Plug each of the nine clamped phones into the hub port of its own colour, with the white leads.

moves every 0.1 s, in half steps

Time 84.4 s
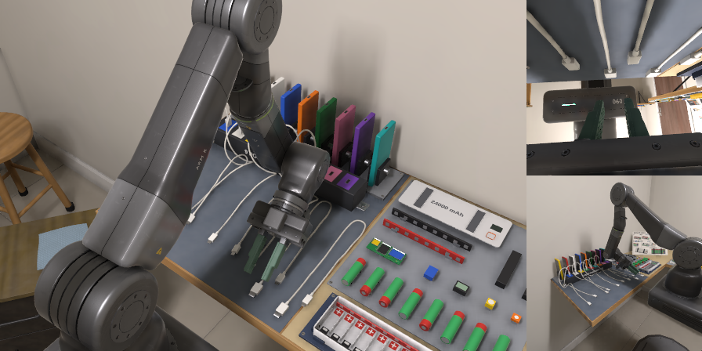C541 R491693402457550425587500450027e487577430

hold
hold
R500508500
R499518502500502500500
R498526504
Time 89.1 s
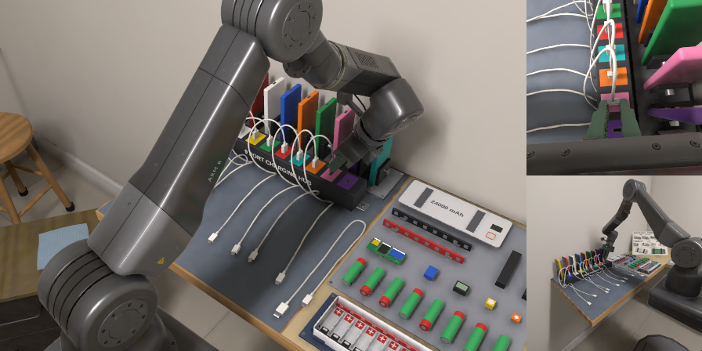C541 R533685470460587531561500580015e499571414

hold
hold
hold
hold
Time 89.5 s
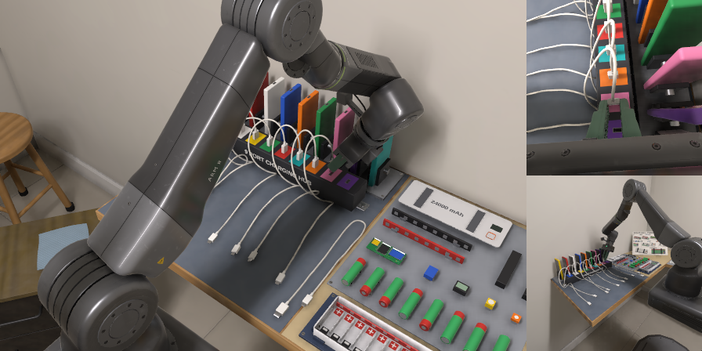C541 R533685470460587530561500580015e499571414

hold
hold
hold
hold
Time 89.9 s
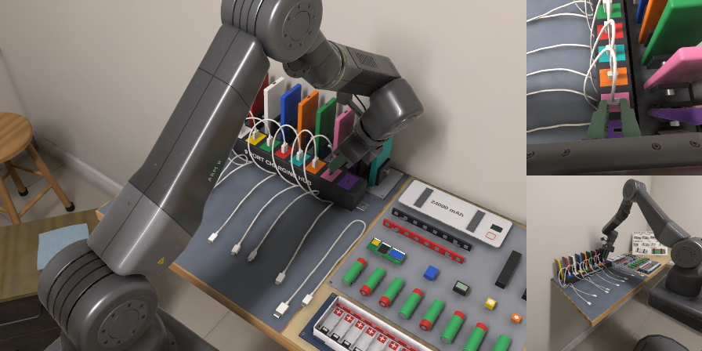C541 R533685470460587530561500580015e499571414

hold
R497504501
R499510502
R499512502
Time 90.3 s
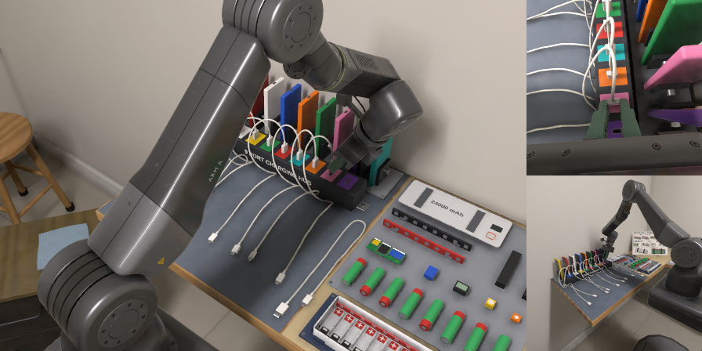C541 R533687471460587530561500580015e499571414

R498510499
R498508499
R498510499
R498514499
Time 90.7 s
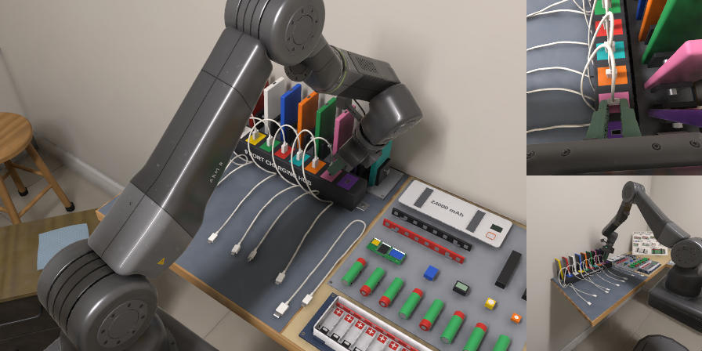C541 R533689471460586531561500580015e500573415

R498520499
R498522499
R498522499
R498520499
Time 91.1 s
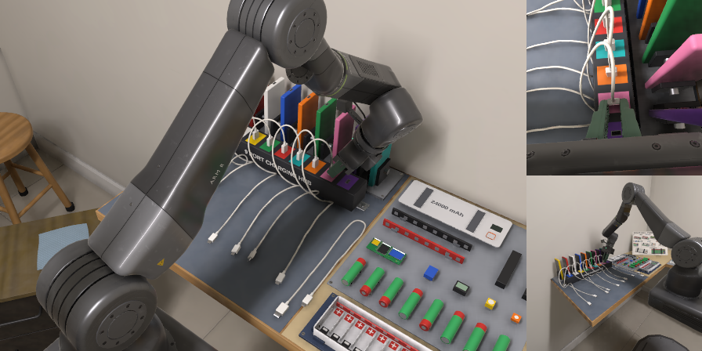C541 R533690471460586531560499580015e501574415

hold
hold
hold
hold
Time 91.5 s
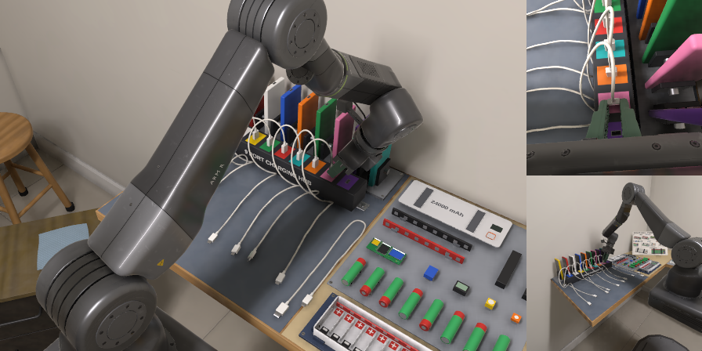C541 R533690471459586531560499580015e501574415

hold
hold
hold
hold
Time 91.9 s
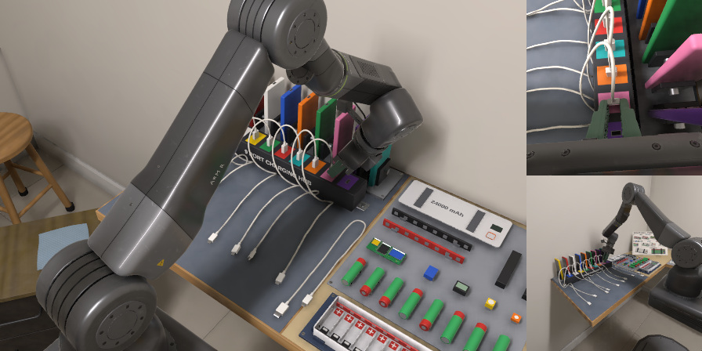C541 R533690471459586531560499580015e501574415

hold
hold
R498510499
R498502499496500498512
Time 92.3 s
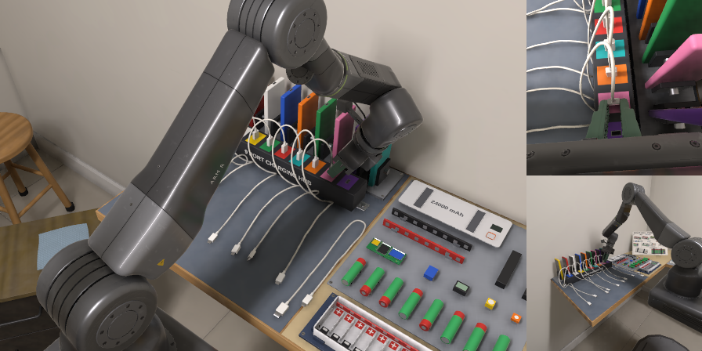C541 R533690471460586531560500580015e501574415

R498500499
hold
hold
hold
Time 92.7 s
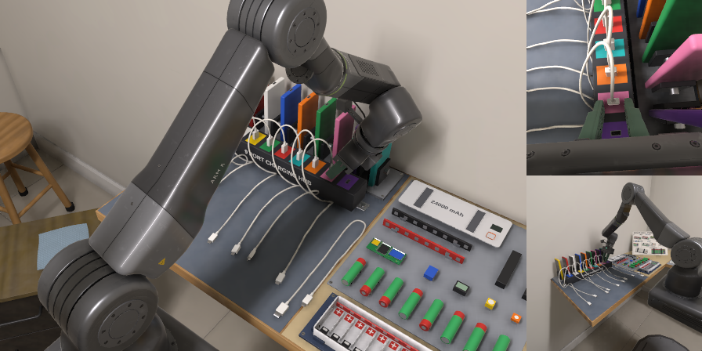C541 R533690471460586530560500580027e500574415

hold
R497496496
R504488488
R509478478
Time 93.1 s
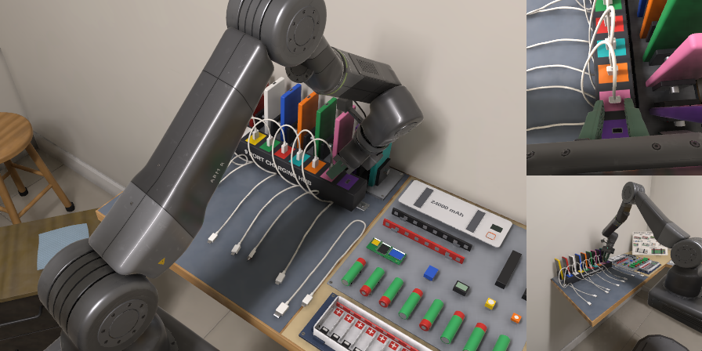C541 R534689469460587530560500580027e500573415

R500464460
R483454440498504499500
R462452423482516496500
R449456414465528494500
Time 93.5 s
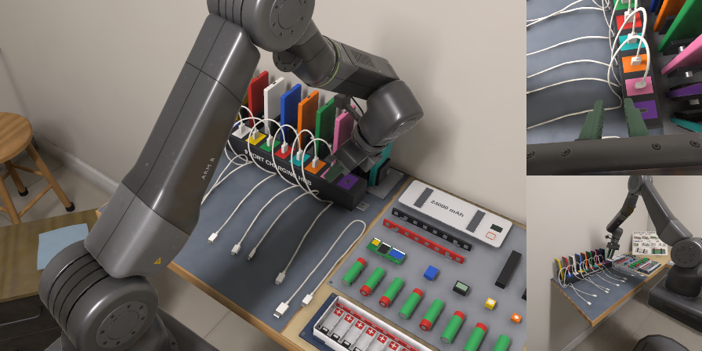C541 R529680456464590526567505574027e495563407

R445468412452538494500
R452480412444544492500
R460494409442548491500
R466502407442548491500
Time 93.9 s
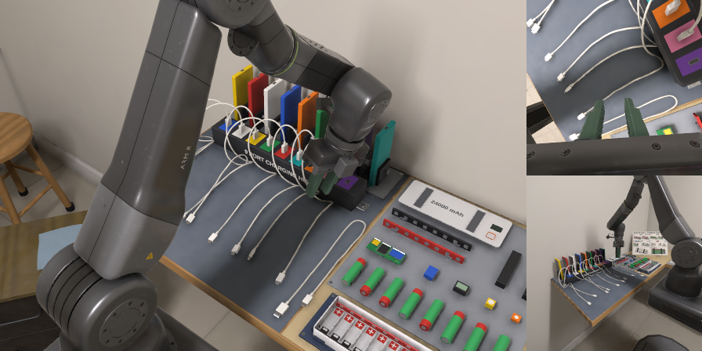C541 R520676437473596500587524543027e483553401

R468506406440548490500
R472508408440548490500
R472510408442548491500
R472512408442548491500
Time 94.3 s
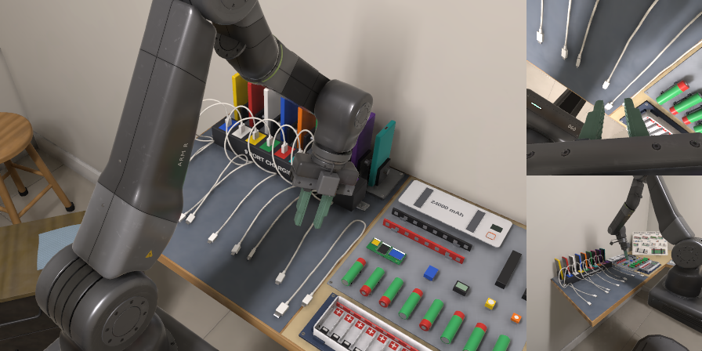C541 R514678417474591468596527499027e481552403

R471512410442546491500
R471516414441546493500
R469526418442548491500
R469538424444546492500
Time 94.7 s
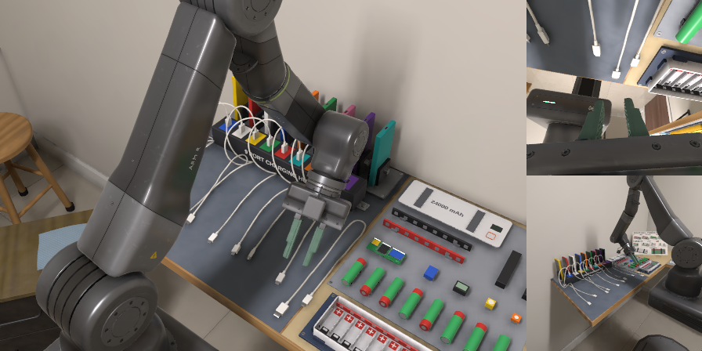C541 R508683400464574443590511457027e487559409

R470544438456534494500
R474548454473522496500
R478542467488512496500
R485530481
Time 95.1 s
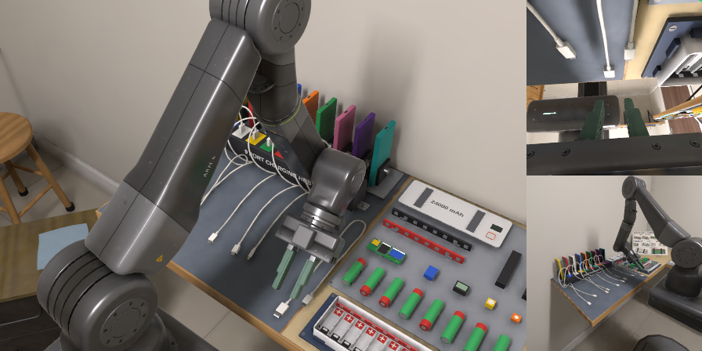C541 R504692391456564437582500443027e495569415

R493514492500500500500
hold
hold
R498500499
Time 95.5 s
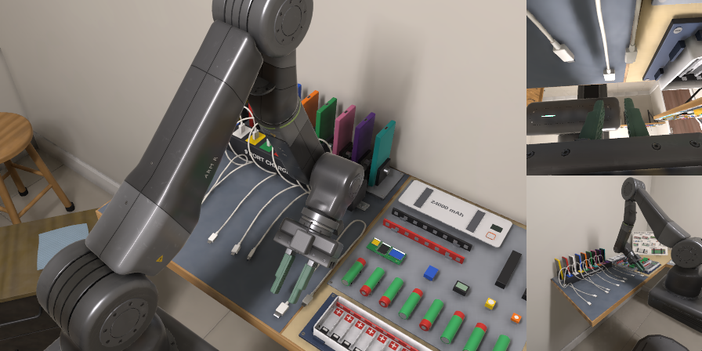C541 R503693390456564437582500443027e496570415

R498502499
R497508501
R498516504
R497526505500502500500
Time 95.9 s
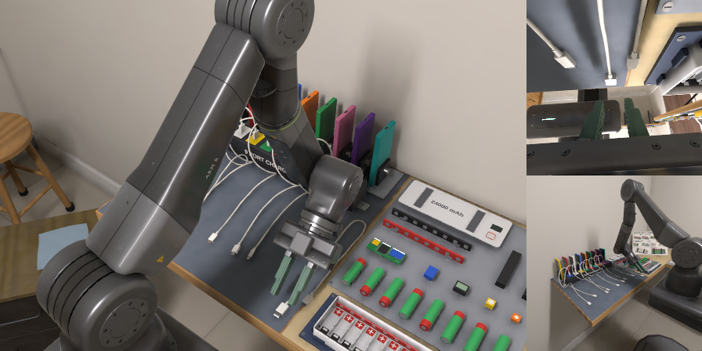C541 R503696391456564437582500443027e497571417

R498532504500504500500
R497532501
R497528501
R497518501
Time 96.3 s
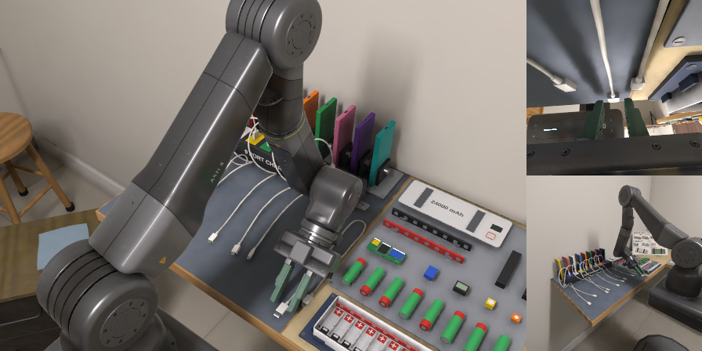C541 R503702391455564438581500442027e500577420

R498512499
hold
hold
R498500499500500500473
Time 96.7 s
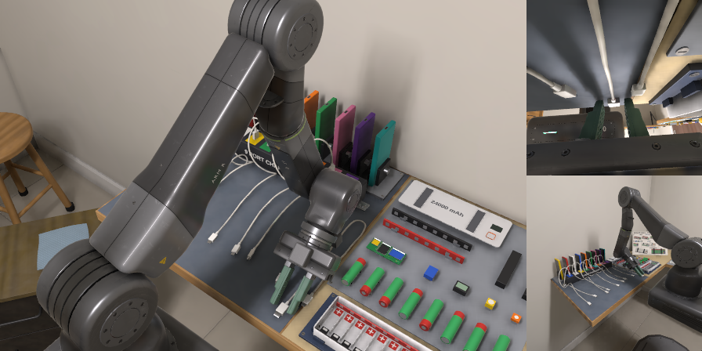C541 R503704391455564438581500442027e500578420

hold
hold
hold
hold
